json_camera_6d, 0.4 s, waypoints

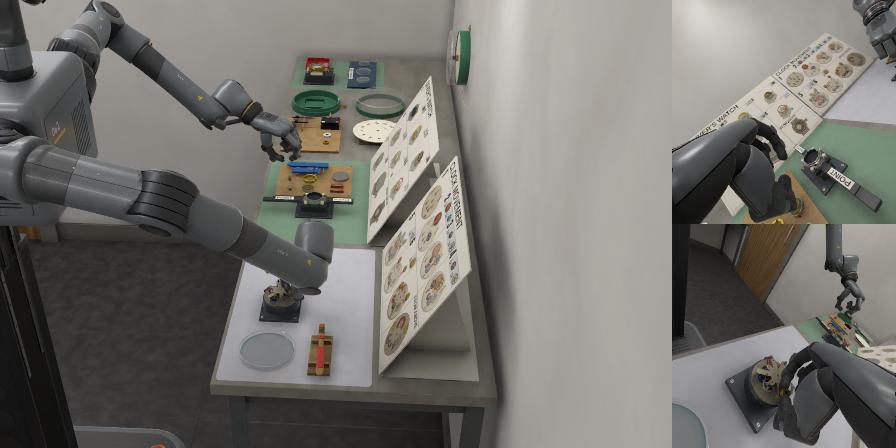R -92 147 1684, -1 84 54, -32 -51 80, 1, tips 17 33 107, 25 55 108, 6 44 72, -13 41 64. L -120 -161 2030, 34 86 39, -86 11 50, 9, tips 17 -28 107, 26 -64 109, 6 -43 74, -13 -40 66. Base. Camera 1092, 1 -84 -55
{"right": {"position": [-0.092, 0.147, 1.684], "rotation": [-0.948, 0.163, -0.272, -0.317, -0.515, 0.797], "gripper": 0.001, "thumb": [0.017, 0.033, 0.107], "index": [0.025, 0.055, 0.108], "middle": [0.006, 0.044, 0.072], "ring": [-0.013, 0.041, 0.064]}, "left": {"position": [-0.120, -0.161, 2.030], "rotation": [-0.382, 0.503, -0.775, -0.859, 0.115, 0.498], "gripper": 0.009, "thumb": [0.017, -0.028, 0.107], "index": [0.026, -0.064, 0.109], "middle": [0.006, -0.043, 0.074], "ring": [-0.013, -0.040, 0.066]}, "base": [0.000, 0.000, 0.000]}

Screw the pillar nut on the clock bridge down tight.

{"right": {"position": [-0.089, 0.147, 1.681], "rotation": [-0.859, -0.284, 0.425, 0.512, -0.469, 0.720], "gripper": 0.000, "thumb": [0.019, 0.041, 0.104], "index": [0.024, 0.046, 0.104], "middle": [0.006, 0.044, 0.067], "ring": [-0.013, 0.041, 0.060]}, "left": {"position": [-0.120, -0.161, 2.031], "rotation": [-0.382, 0.502, -0.776, -0.860, 0.115, 0.498], "gripper": 0.009, "thumb": [0.017, -0.028, 0.107], "index": [0.025, -0.064, 0.109], "middle": [0.006, -0.044, 0.074], "ring": [-0.013, -0.040, 0.066]}, "base": [0.000, 0.000, 0.000]}
